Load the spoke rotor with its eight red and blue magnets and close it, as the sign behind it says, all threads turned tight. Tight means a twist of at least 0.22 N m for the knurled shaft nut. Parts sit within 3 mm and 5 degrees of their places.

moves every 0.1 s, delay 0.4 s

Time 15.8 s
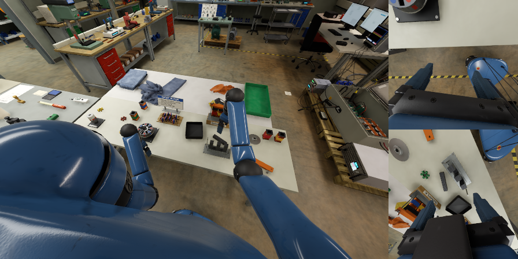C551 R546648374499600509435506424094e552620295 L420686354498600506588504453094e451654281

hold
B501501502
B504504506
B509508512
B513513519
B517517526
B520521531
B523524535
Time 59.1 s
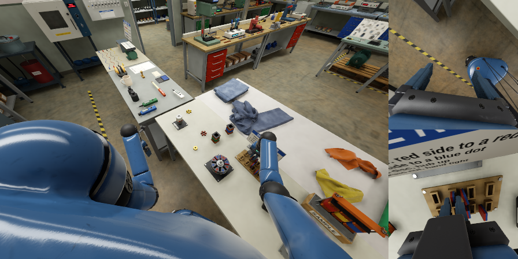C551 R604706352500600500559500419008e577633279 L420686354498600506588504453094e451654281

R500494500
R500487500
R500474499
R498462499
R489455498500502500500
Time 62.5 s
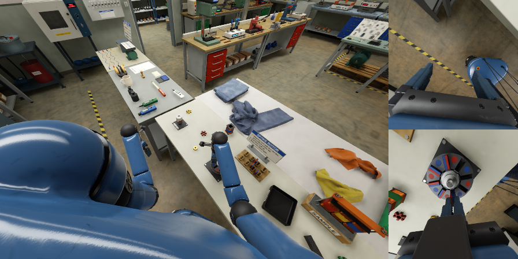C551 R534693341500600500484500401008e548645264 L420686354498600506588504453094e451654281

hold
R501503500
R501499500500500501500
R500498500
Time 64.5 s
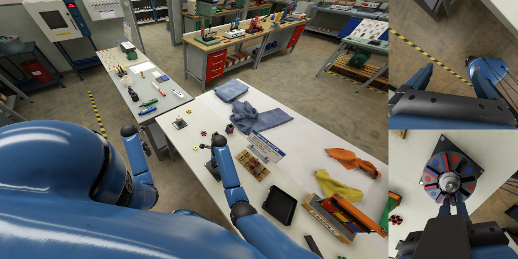C551 R534696341499600500484500401018e549645263 L420686354498600506588504453094e451654281

R558498505500479500500
R562500506500472499500
R563500506500467499500
R563499506500465500500
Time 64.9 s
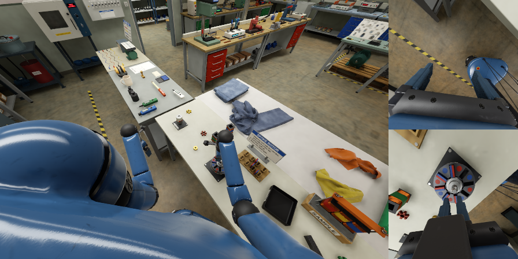C551 R545687342499600500494500400018e554645265 L420686354498600506588504453094e451654281

R563500505500466500500
R562500505501468499500
R560501505501474499500
R556503505500480499500
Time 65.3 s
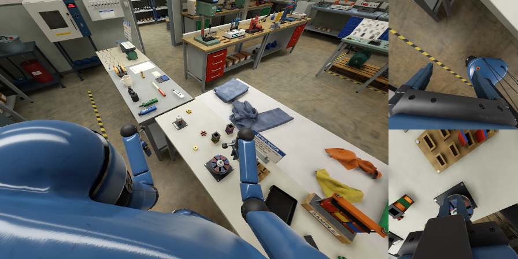C551 R572687345499600500537500407018e563643268 L420686354498600506588504453094e451654281

R543511504500487499500
R527518503500493499500
R512522501
R503522500
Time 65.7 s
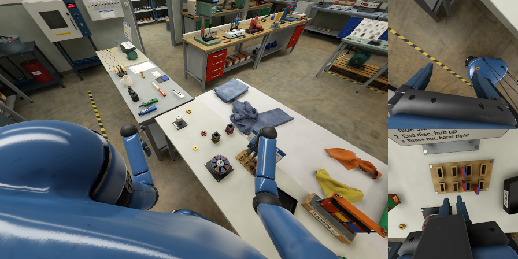C551 R599687347499600500572501431018e575638273 L420686354498600506588504453094e451654281

R500515500
R499507500
hold
hold
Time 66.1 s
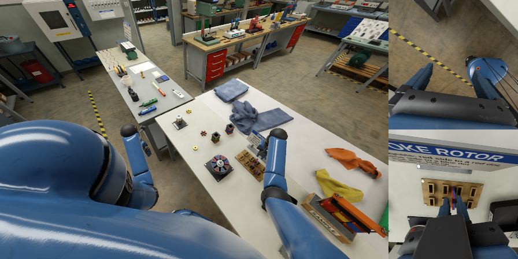C551 R609697348500600500579500438018e578636274 L420686354498600506588504453094e451654281

hold
R500502500
R500506500500501501500
R500511500
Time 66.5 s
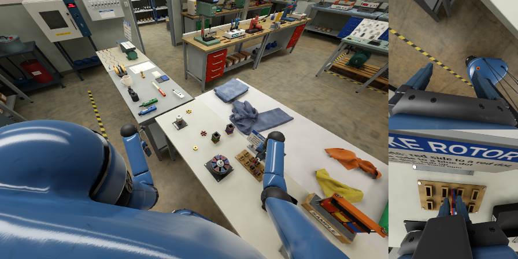C551 R609699348500600500578500438018e578636274 L420686354498600506588504453094e451654281

R500515500
R500513500
R500508500
hold
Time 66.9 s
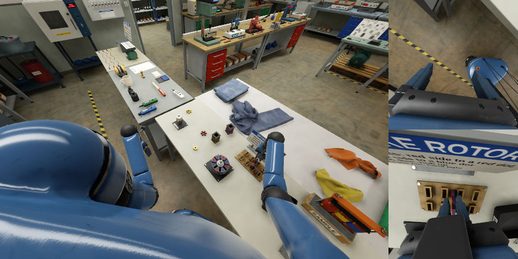C551 R609703348499600500578501437018e579636275 L420686354498600506588504453094e451654281

R500500500
R500500500500500499482
hold
R500500500
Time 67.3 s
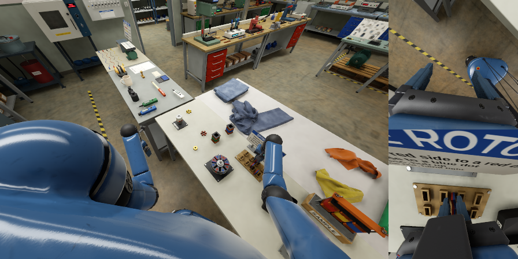C551 R609706348499600500578501437018e579635275 L420686354498600506588504453094e451654281

hold
hold
hold
hold
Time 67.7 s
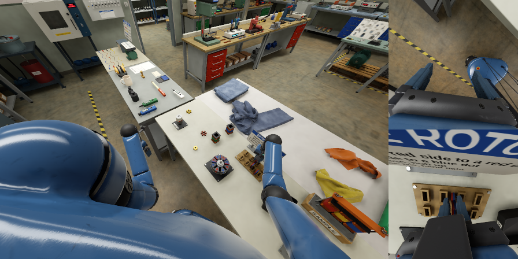C551 R609706348500600500578500437013e578635275 L420686354498600506588504453094e451654281

hold
R500494500
R500487500
R500474499
R499462499500497501500
R494455498500487501500
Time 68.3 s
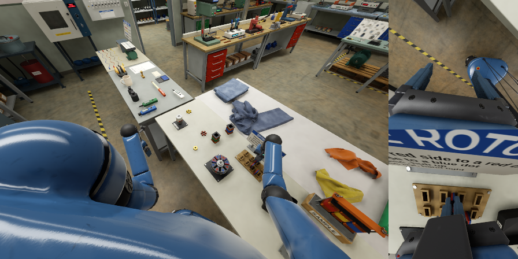C551 R609704348500600500578500437008e578635275 L420686354498600506588504453094e451654281

R486456497500474500500
R473465494500460500500
R460476492500449500500
R449489489499444499500
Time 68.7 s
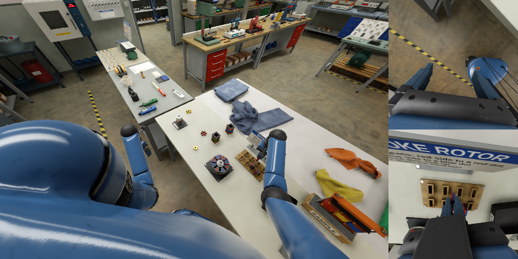C551 R608690348499600501583501444008e578636274 L420686354498600506588504453094e451654281

R441497488500443499500
R438500487501443500500
R438500487502443499500
R438500488503443499500
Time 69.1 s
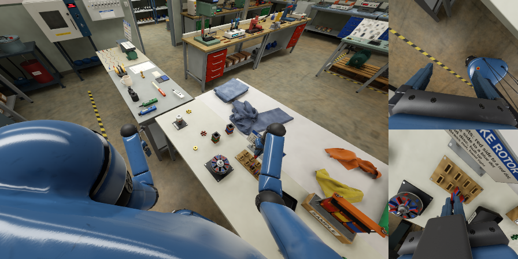C551 R589679344501600500597499523008e570641270 L420686354498600506588504453094e451654281

R439500488504444499500
R440500489503444498500
R444500489502444498500
R455500491501446498500
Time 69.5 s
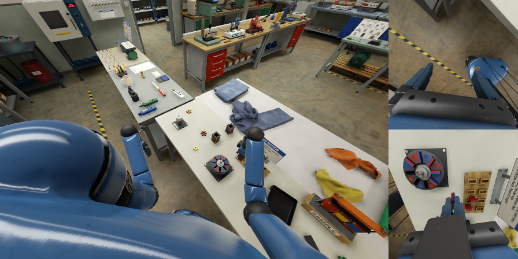C551 R565679339501600504554496584008e559647262 L420686354498600506588504453094e451654281

R467501493500451498500
R481506495498466498500
R492512497496482499500
R497517499496492499500
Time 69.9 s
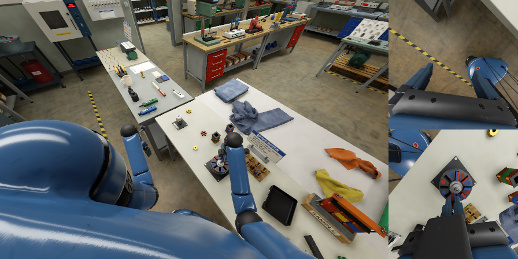C551 R541679335499600507473493596008e552649256 L420686354498600506588504453094e451654281

R499521499496498499500
R500516499
R501509500
hold
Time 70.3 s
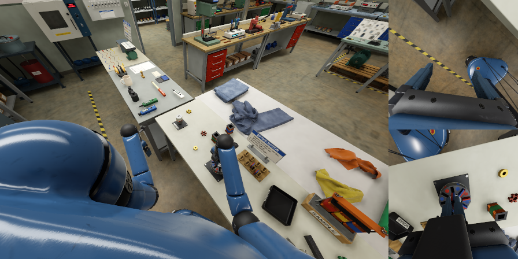C551 R535684333500600502442498581008e550649257 L420686354498600506588504453094e451654281

hold
hold
R500501500
R499503500
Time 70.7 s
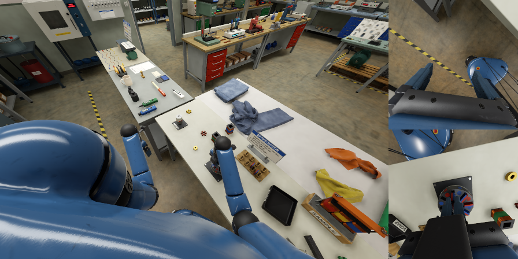C551 R535689333500600500442500581008e550649256 L420686354498600506588504453094e451654281

R499507499
R500512499
R500515499
R500516500
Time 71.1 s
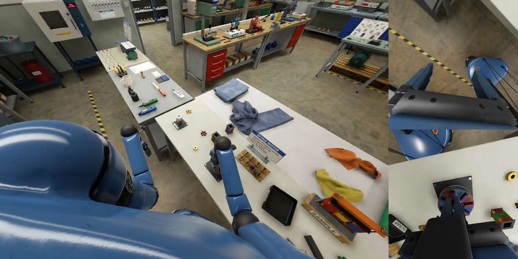C551 R535689333500600500442500581008e550649256 L420686354498600506588504453094e451654281

R500517500
R500515500
R500511500
R500506500
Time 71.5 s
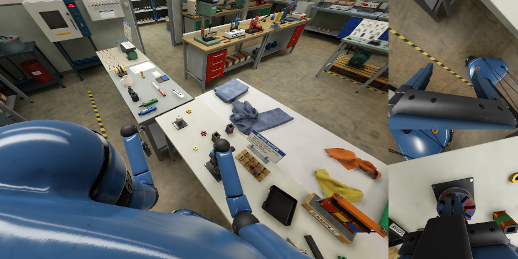C551 R535695333500600500442500581008e550649255 L420686354498600506588504453094e451654281

R500503500
R500499500
R500498500
hold
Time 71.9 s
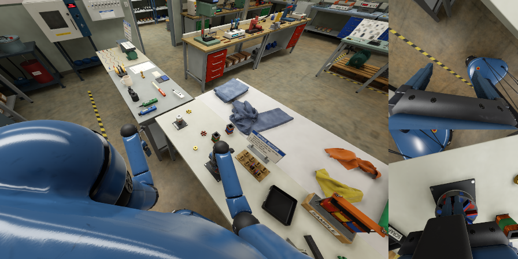C551 R535698333500600500442500581008e550649256 L420686354498600506588504453094e451654282

hold
hold
R500498500500500500510
hold
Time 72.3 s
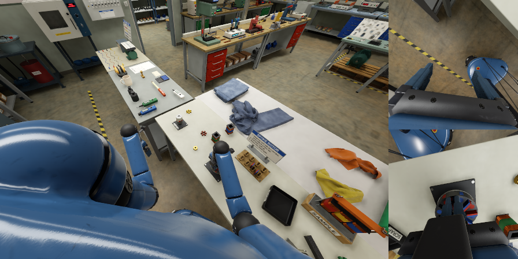C551 R535698332500600500442500581008e550649254 L420686354498600506588504453094e451654281

hold
hold
hold
hold
R501497499
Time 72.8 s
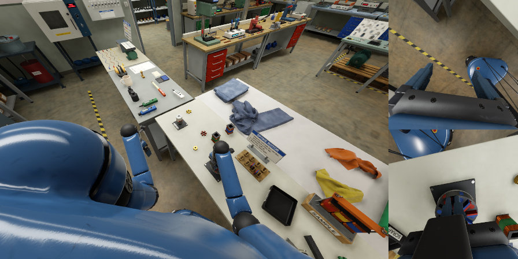C551 R535698333500600500442500581018e550649255 L420686354498600506588504453094e451654281

R501492500500502500500
R503484500500511500500
R507474501500525500500
R514475502500539500500
